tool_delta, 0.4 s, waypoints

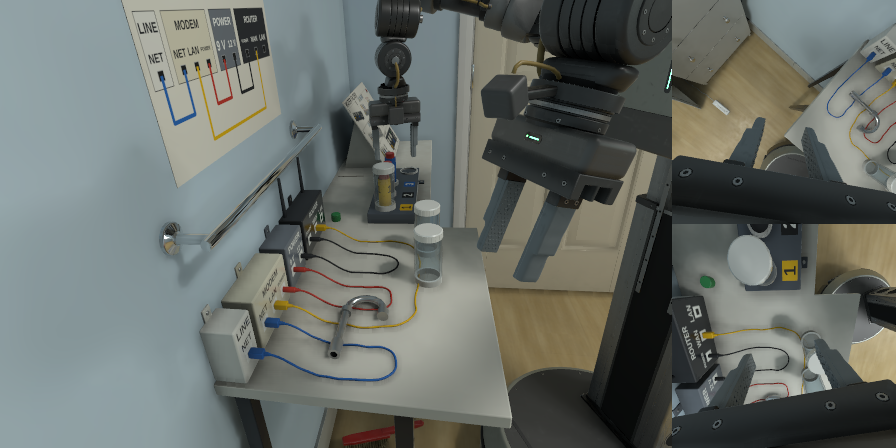R 110 303 937, -1 100 0, 100 1 -1, 73. L 142 215 331, -31 95 -9, -28 0 96, 46. Camera 528, -5 45 89, 99 10 0

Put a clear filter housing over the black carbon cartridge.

R430513517500500406503 L500500501500500500500
